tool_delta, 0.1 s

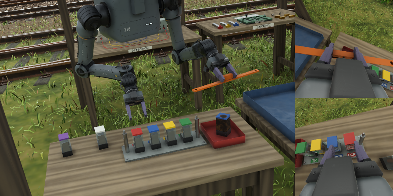R -135 738 1460, 16 57 -80, -98 1 -19, 64. L 317 612 1516, 37 54 -75, -90 0 -44, 63. Base. Camera 902, -5 41 91, 99 12 0

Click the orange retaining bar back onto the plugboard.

R502553488500500500500 L487553500496500503490 B500500500
